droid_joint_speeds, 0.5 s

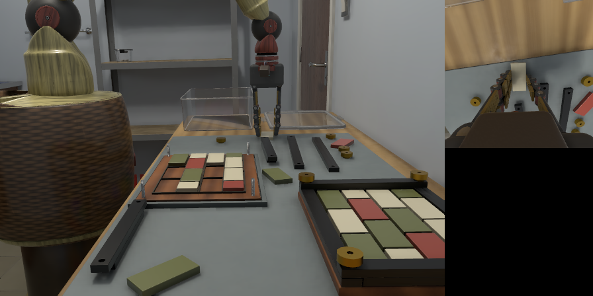R joints 7 22 33 93 0 31 -74, 575 -69 40, 0 0 -100, 91 -40 0, 35. Torso joints 255. Camera 140 -1132 268, 26 93 -24, 96 -28 -3

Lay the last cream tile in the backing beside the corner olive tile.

[0.13, -0.22, 0.00, 0.18, 0.00, 0.04, -0.15, 0.83, 0.000]
